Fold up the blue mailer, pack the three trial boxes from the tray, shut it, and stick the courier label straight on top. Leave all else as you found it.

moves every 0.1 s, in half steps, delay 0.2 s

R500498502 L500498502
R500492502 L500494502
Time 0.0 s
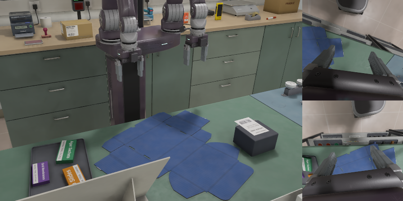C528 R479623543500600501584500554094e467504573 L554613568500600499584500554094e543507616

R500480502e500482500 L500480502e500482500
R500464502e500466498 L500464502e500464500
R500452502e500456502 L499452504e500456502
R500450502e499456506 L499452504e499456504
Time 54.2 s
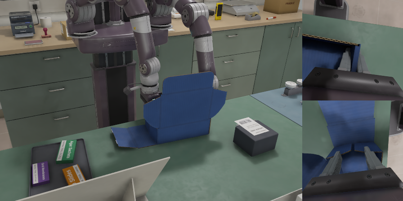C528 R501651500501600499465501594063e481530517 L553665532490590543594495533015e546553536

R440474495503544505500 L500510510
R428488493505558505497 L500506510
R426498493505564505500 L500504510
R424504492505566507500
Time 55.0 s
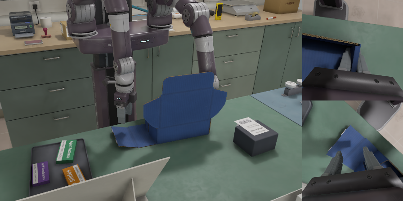C528 R472649498497600508544494589057e465524508 L553664532490589544595495532015e546552536

R428522491502566509500
R430522491502564509500
R438528495501558508500
R448536495501548508500
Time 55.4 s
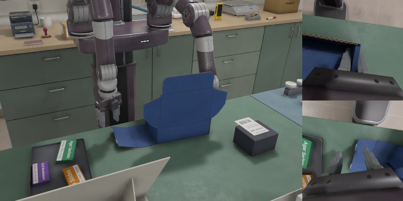C528 R456653496496599512582496557057e454528501 L553665532490589544595495532015e546552536

R470550499501530506500
R491558502500516502500
R502538502
hold
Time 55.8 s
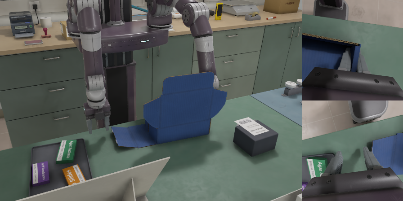C528 R449664495496599514594499534057e449538496 L553665532490589544595495532015e546552536

hold
hold
R502500500
hold
R507504505500502502500
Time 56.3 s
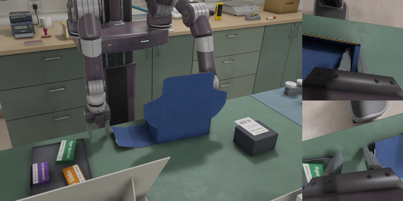C528 R449665495496599513594499534057e449539496 L553665532490589544595495532015e546552536

R520510514500504502500
R525498519500504500500
R524472515
R534446512
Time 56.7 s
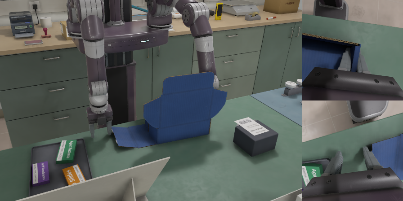C528 R452666498495599513595500531057e452540497 L553665532490589544595495532015e546552536

R554430518
R571428523
R577434526
R575446524 L498508510
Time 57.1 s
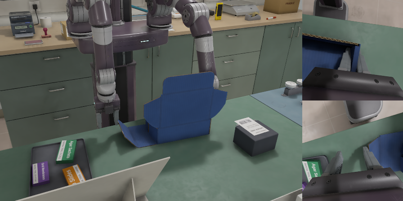C528 R462653501496599513595500531057e459527504 L553665532490589544595495532015e546553536

R571458523
R567468522
R563476522
R563484520
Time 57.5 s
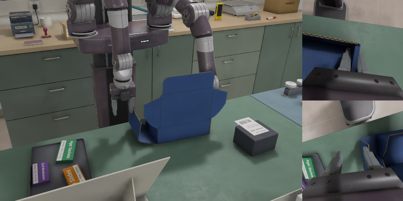C528 R477643506495599513595501531057e469519513 L554665532490589544595495532015e546553536

R563492520
R561500521
R558508519
R550516517
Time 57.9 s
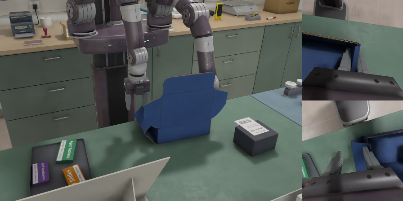C528 R490641510495599513595501531057e476519519 L554665532490589544595495532015e546553536

R542526514
R533532510
R525536509504500501500
R521536508510500502500
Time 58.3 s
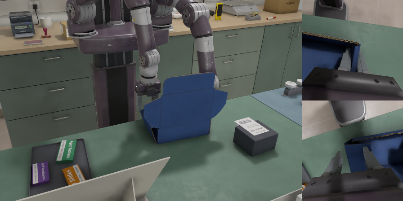C528 R499646513495599513595501531057e482525522 L554665532490589544595495532015e546552536

R519538510517500505500
R515538509523500506500
R505540505527500507500
R496536501527500509500
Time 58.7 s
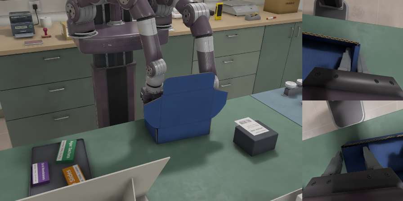C528 R503654515491596525595500531057e486536519 L554665532490589544595495532015e546552536

R486526499525500509500
R478518498521500506500
R472510495517500505500
R477504494511500504500
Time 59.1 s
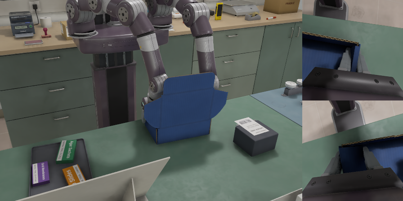C528 R501660515486589543595500532057e484549513 L554665532490589544595495532015e546552536

R486502497
hold
hold
R498500502499500504460
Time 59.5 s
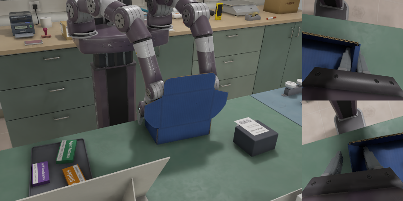C528 R498661514485587548595499531057e482551511 L553665532489589544594495533015e546552536

R498502502499500504460
R496502501499500504461
R491502502
hold
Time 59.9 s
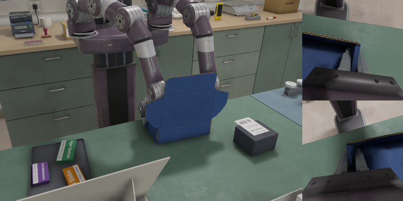C528 R498661514484586548595500531015e483552511 L553665532488589544594496533015e546553536

hold
R494500501498500502495
hold
R494498501
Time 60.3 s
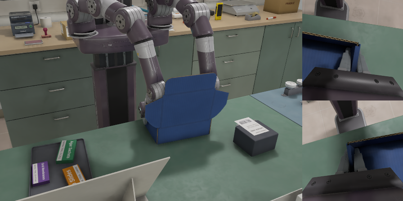C528 R498661514483586547595501532013e483552511 L553665532489589544594496533015e546553536

R494498501500502502500
hold
R494500501500500502508
R496504501497500506500
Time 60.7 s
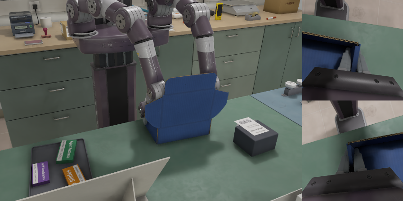C528 R498661514483587547595501532013e483552511 L553665532488589544594496533015e546553536

R496508501497502508500 L500510510
R494514501499502508508
R494520501499500506500
R494526501499500504508
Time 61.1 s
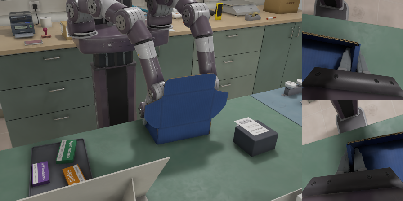C528 R498662514481586547595504531014e483554512 L553665532489589544594495533015e546553536

R492528501
R491528502503500505508
R491530504
R491530504507502505508
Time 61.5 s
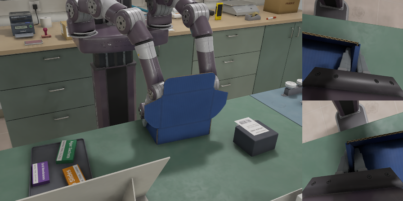C528 R498664514482588543595504532015e483554512 L553665532489589544594495533015e546553536

hold
R491524506
R490524508
hold
